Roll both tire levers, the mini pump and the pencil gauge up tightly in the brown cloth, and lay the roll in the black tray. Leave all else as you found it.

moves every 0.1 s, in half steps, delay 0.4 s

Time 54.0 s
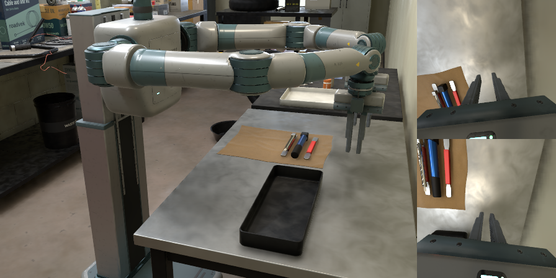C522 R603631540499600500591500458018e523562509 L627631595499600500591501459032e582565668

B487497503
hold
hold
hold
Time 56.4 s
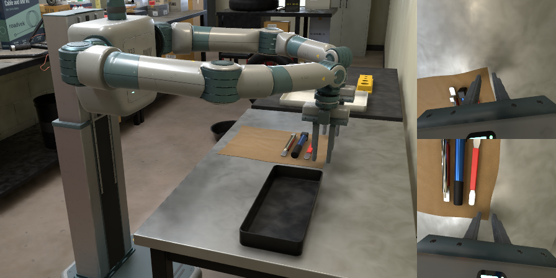C522 R584644551498600500592502462031e506571517 L606644606498600501593502462032e559572676

hold
R498504500500500500469 L498504498500500500468
hold
hold
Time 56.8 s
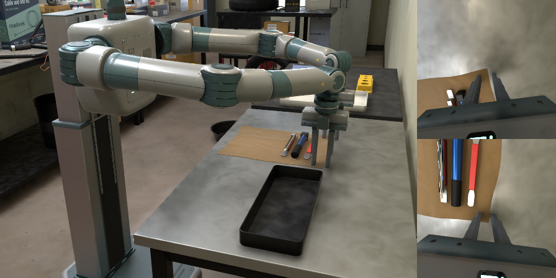C522 R584647551499600500592501462031e506572517 L606647606499600500592502462032e559574676

hold
hold
R498504498
hold
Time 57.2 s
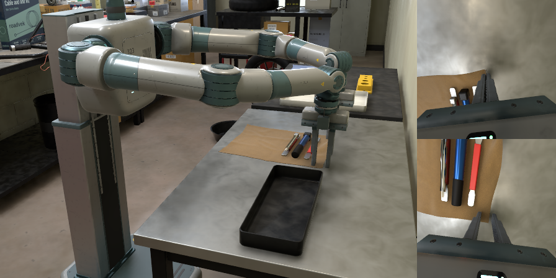C522 R584647551498600500592502462031e506572517 L606647606498600501592502462003e559574676

hold
hold
hold
hold
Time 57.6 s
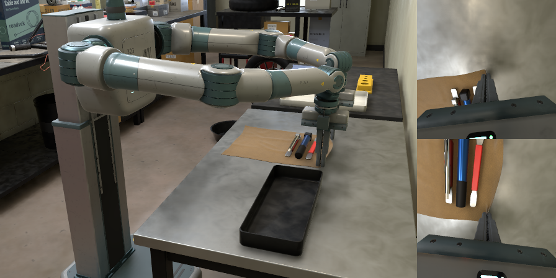C522 R584647551499600500592502462003e506572517 L606647606498600500592502462003e559574676

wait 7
R496498498 L496500500
R494490498500500498500 L494492502500500498500
R488476503500500494500 L488478505498500494500
R478462506497500492500e490474471 L481464508497500492500
R467452511495500486500 L469452512495500486500
R457452515493500485500 L457452515495500484500
R449458518492500481500 L449458518492500481500
R441468521492500481500 L443468520490500481500
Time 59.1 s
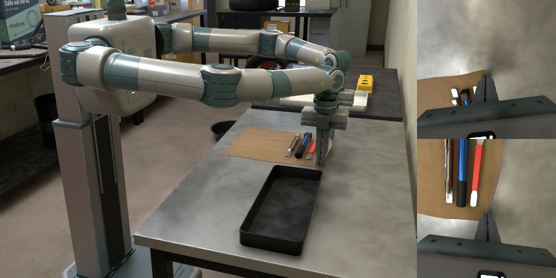C522 R584646551500600500592500462003e506572515 L605646606500600500592500462003e559573677

R437480521492500479500 L442480523490500479500
R440486523490498477500 L442486523490500477500e479498570
R443498520490500475500 L445496520490500475500e479504564
R447506520490500475500 L449504520490500473500e480508554
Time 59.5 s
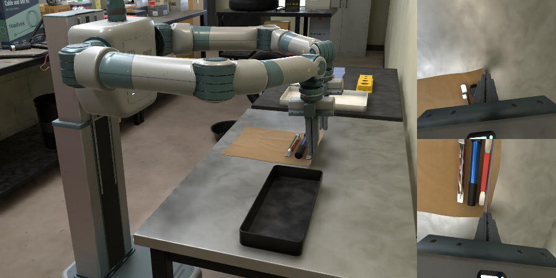C522 R577638554510599496592489462003e502565506 L599638608510599497592489462003e557570689

R451518516488500471500 L453516518488500471500
R461520513486500469500 L461520513488500469500
R469524510485500467500 L471522510485500467500
R479526508488500469500 L479524508488500469500
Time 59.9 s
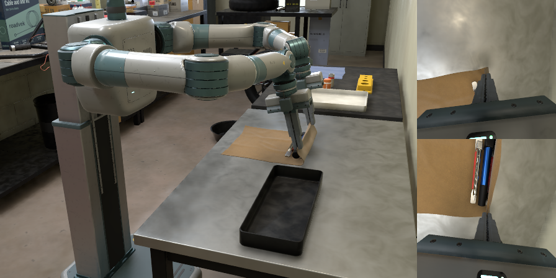C522 R567635558525596490589473464003e497561498 L589635613525596490589473463003e553570702

R486522503492500475500 L486520503490500477500
R494514500495500484500 L492514501493500485500
hold
R498504498498500498500 L498502498
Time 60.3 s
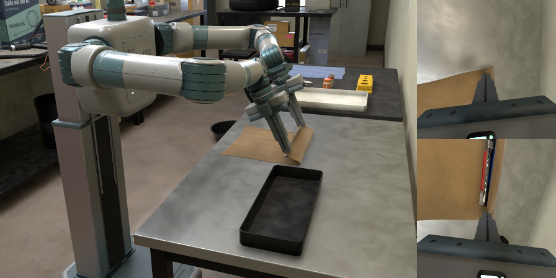C522 R559639561543589482582453466003e496564497 L582639616543589483582454466003e549574712

hold
hold
hold
R496498498500500500519 L498498500502500500520
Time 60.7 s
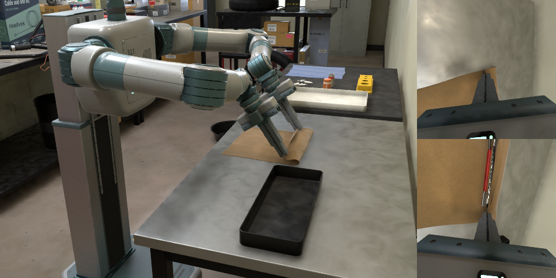C522 R558642561553582479576443469003e496568497 L580642616553582478576443469003e547579715

hold
hold
hold
R498496500
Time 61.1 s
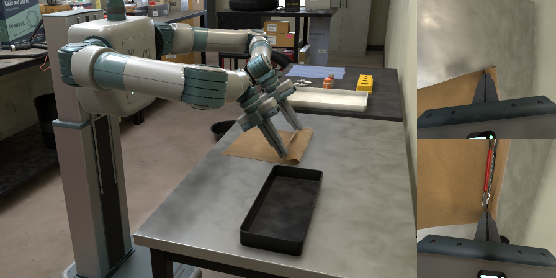C522 R558642561553582479576443469003e496568497 L580642616553582478576443469003e547579715

R498494500 L496496500
R494492500 L494492500
R486482503500500502500 L488480503500500502500
R477470508502500506500 L477470508502500506500
R459462515507500515500 L457462515505500516500
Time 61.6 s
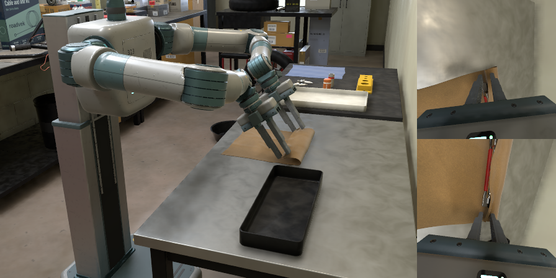C522 R558642561553582478576443469022e496568497 L581642616553582479576443469023e547579715

R438462523510500525500e496466496 L438460523510500525500e500480502
R414468533515500535500e498470496 L414468533515500535500e504456498
R395480542517500543500e498482498 L395480540517500541500e502464498
R381494547518500545500e500502496 L381492547520500545500e502466500
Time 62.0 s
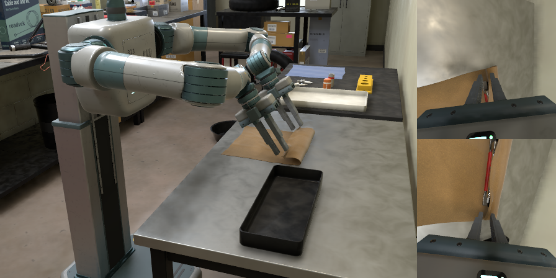C522 R555639562551583479577445469022e496566497 L578639617551584479577445468023e547577715

R374504550518500545500e500512500 L372504550520500545500e498484506
R372512550517500541500 L370510550517500543500e497494508
R377514548515500539500 L375512548517500539500e498500504
R401512538512500531500 L401512538512500531500e496502506
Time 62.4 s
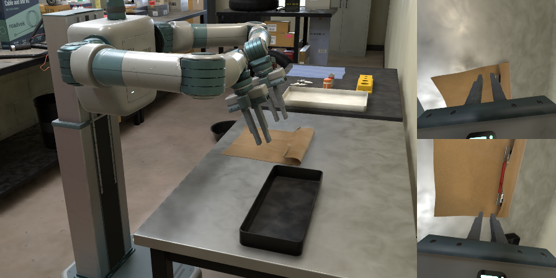C522 R540634569532594487587466464022e496561496 L563634623532594487587465464023e547571716

R430508528508500523500 L430508528510500523500
R461504515505500514500 L461504515
hold
hold
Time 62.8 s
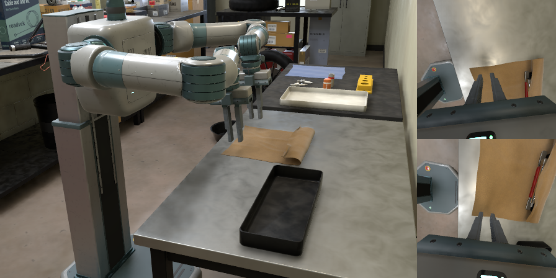C522 R518636578508600497592491462022e496563497 L540636632508600497592491462023e547569718

hold
R496506500500500498509 L494506500500500500509
R494516500 L492516501
R492532501 L488532503500498498500
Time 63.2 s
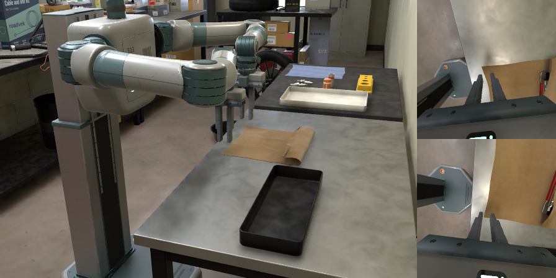C522 R512637580500600500593500462022e496565497 L534637635500600500592500462023e546569719

R490542501500500498500 L488542503
R490544501 L490542503500500498500
R492538501 L492536501
R496524500 L496524498
